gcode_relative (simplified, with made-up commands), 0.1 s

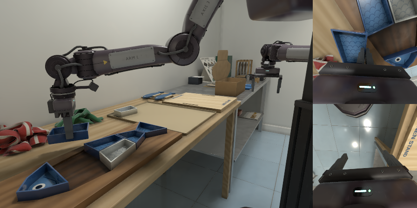R 392 -245 109, 0 0 -100, 68 73 0, 110. L 142 716 79, 1 0 -100, -100 -6 -1, 3. Base. Camera -477 589 314, 94 -24 -25, -25 -97 -3

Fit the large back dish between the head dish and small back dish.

T2 G91 G1 X-23.2 Y-7.0 Z-0.5 A0.1 B0.0 C7.4 S0.4
